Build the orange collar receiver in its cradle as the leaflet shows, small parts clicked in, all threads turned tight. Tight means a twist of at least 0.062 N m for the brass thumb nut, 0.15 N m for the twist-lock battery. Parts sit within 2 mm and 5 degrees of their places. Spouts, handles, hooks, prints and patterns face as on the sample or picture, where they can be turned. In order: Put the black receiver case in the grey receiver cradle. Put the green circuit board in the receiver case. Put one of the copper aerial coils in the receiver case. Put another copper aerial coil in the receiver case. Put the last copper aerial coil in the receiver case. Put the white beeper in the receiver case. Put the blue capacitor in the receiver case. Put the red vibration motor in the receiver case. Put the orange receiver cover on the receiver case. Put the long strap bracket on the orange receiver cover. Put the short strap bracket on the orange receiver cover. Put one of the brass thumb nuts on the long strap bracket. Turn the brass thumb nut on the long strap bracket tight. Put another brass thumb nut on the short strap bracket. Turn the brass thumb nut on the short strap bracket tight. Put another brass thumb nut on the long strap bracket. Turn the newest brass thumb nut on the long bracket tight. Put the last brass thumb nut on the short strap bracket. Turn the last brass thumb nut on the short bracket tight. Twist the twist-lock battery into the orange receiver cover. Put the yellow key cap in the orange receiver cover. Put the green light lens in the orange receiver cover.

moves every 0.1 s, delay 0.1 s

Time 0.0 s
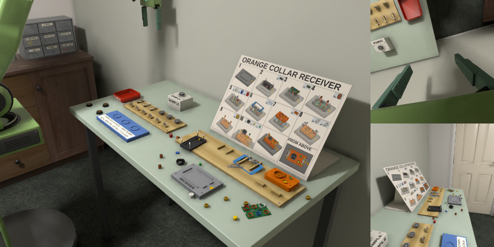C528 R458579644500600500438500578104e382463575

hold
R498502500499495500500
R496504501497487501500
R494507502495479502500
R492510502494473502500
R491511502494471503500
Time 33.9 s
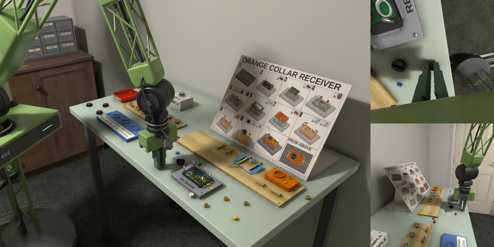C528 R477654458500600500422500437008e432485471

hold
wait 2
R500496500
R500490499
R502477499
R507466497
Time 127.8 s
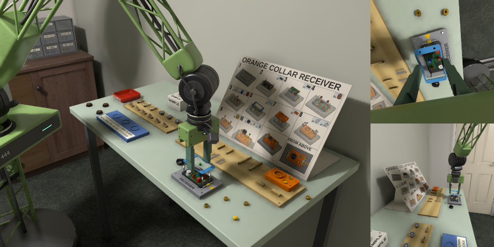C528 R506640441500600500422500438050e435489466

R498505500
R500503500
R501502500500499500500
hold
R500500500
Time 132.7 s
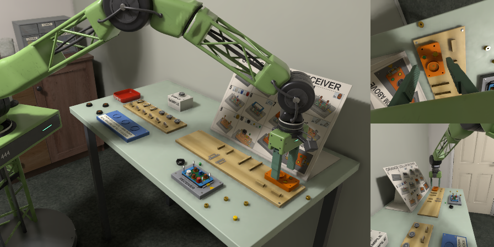C528 R567643436500600500422500437063e467529464

hold
hold
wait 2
R500506500
R499511500
R499513500
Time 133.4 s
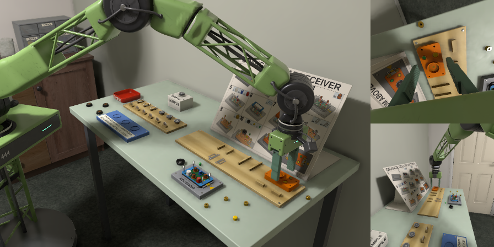C528 R567645436500600500422500437063e467530464

R500511500
R500508500
R500504500
R500500500
R501500500500501500460
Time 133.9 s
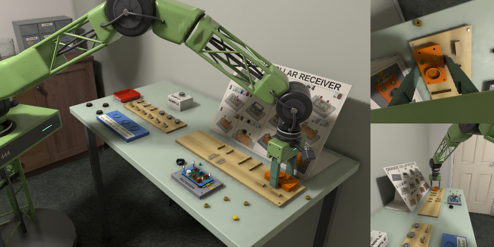C528 R566650436500600500422500437063e468532464

R500501500500501500460
R500500500500500500460
R500500500500499500460
R500500500500500500490
R500500500500500500490
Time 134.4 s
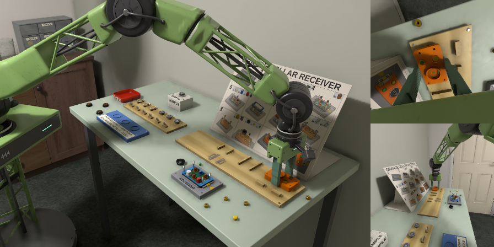C528 R567650436500600500422500437051e468532464

R500500500500500500490
hold
hold
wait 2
R500493500
R499485500
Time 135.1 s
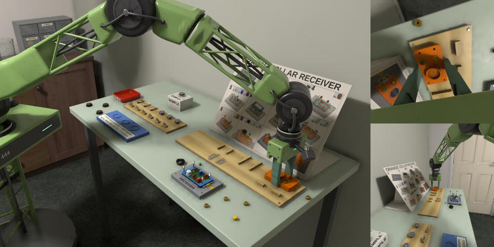C528 R566650436500600500422500438050e468532464

R492472500
R482466501
R465473502
R452487503
R444495503
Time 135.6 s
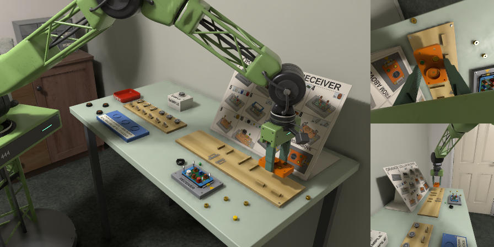C528 R558637437500600499422500438050e460519465

R442497504
R442499504
R443500504
R444500503
R447501503
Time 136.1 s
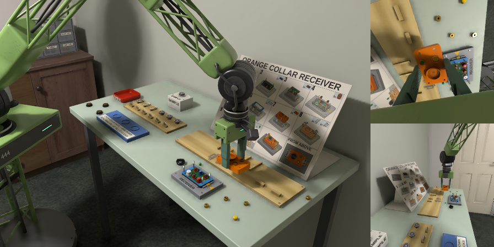C528 R528636439501600500422500438050e444498466

R456502503
R467504502
R479507501
R488508501
R495506500
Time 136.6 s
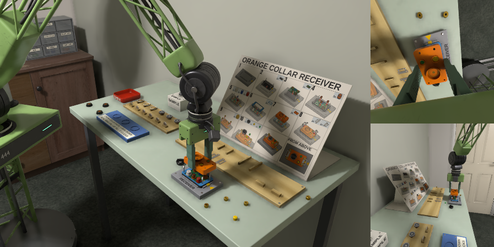C528 R507638440500600500422500438050e434489466

R499503500
hold
hold
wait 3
R500501500
R500504500
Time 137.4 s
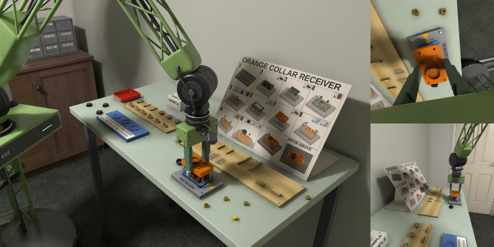C528 R506640440500600500422500438050e434489465

R500506500
R500506499
R500505499500501500500
R500506500
R500506501
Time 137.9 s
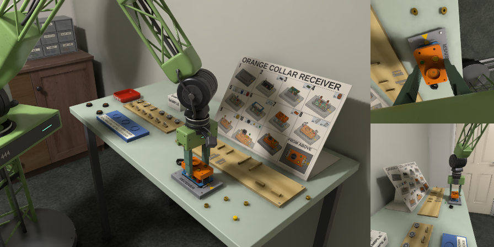C528 R506642440500600500422500438050e435490465

R500506500
R500505500
R500506500
R500505500
R500506500
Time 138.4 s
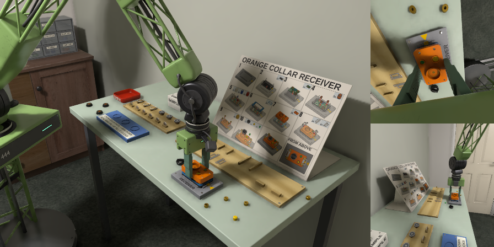C528 R506645440500600500421500438050e437492464

R500504500
hold
hold
R500500500500500500510
R500500500500500500507
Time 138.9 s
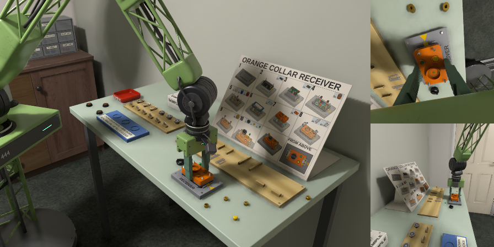C528 R506647440500600500421500438050e438493464

hold
hold
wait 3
R500497500
R500492500
R500486500
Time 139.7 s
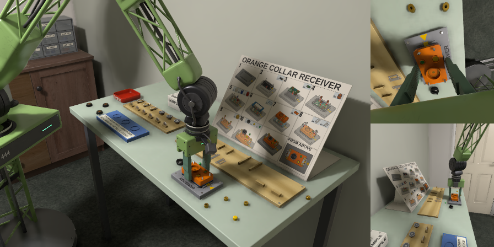C528 R506646440500600500421500438058e438493464

R501482502
R506480511
R511482523
R517488537500499500500
R521495546
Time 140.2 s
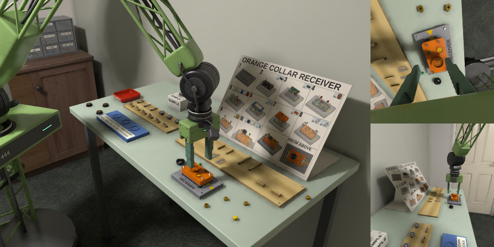C528 R508637445500600500421500438058e434488469

R523503549500499500500
R521509545
R515516533
R509522519
R504520508
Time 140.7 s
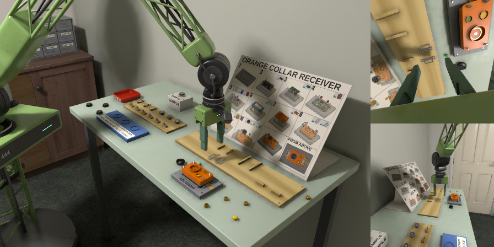C528 R519640468500600499422499437058e442492482

R501513502
R500507500
R500504500
hold
hold
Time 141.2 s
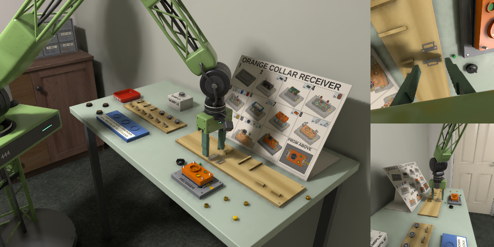C528 R520646470500600500422500437058e445496483

hold
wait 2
R500504500500499500500
R500508499
R501510499
R500508500500499500500
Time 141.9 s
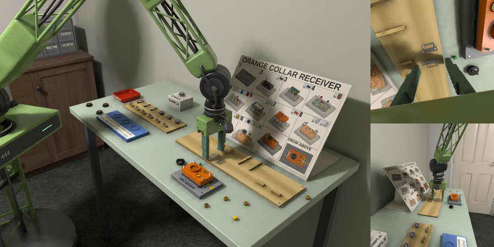C528 R520649470500600500423500436058e446496483

R500505500
R500503500500500500491
R500503500
R500504500
R500503500
